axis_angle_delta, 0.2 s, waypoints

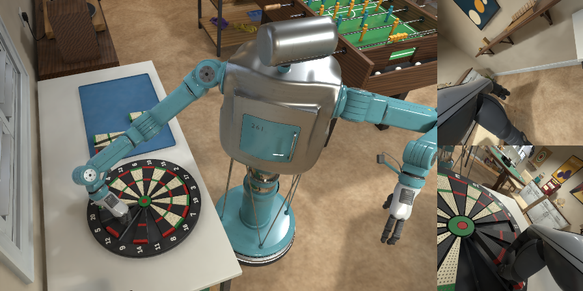R 497 -425 57, 4 -1 -100, 26 97 0, 17, tips 15 25 124, 15 69 126, 7 45 63. L 353 399 271, 0 0 -100, -100 0 0, 96, tips 15 12 123, 21 -106 124, 4 -106 125. Base. Camera 984 62 1149, -64 -18 -74, -31 95 3

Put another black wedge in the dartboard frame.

right position: -0.1 0.0 -1.0; rotation: -0.04 -1.00 0.00 1.8; gripper: 0.2; thumb: 0.0 1.0 -0.2; index: 0.1 -1.0 -0.2
left position: 0.0 0.0 0.0
